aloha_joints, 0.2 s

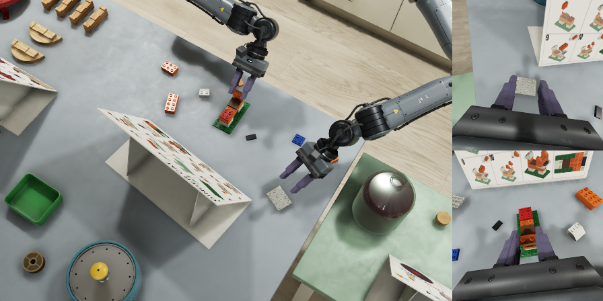R joints 42 31 -80 124 -15 -91 -84, 436 -34 80, 74 2 -67, 2 -100 0, 31. L joints 59 61 -78 102 -26 -20 -96, 613 251 89, 68 -33 -66, -43 -90 0, 42. Torso joints 490. Camera 1224 421 1484, -38 -24 -89, -54 84 0
[1.030, 1.067, -1.364, 1.788, -0.448, -0.357, -1.670, 0.44, 0.736, 0.549, -1.404, 2.167, -0.257, -1.593, -1.469, 0.33, 0.490]

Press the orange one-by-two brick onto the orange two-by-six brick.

[1.030, 1.067, -1.364, 1.788, -0.448, -0.357, -1.670, 0.44, 0.733, 0.549, -1.402, 2.167, -0.257, -1.593, -1.471, 0.21, 0.490]
